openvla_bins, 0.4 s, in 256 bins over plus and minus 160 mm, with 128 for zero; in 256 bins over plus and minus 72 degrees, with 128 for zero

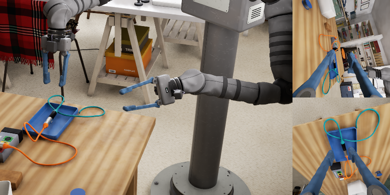R -337 -61 1648, -10 95 29, 96 17 -23, 44. L -68 8 1502, -94 25 -23, -22 -97 -13, 40. Camera 1689, 4 -86 -51

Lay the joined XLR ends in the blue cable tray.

126 147 127 125 125 128 85 128 128 128 128 128 128 83
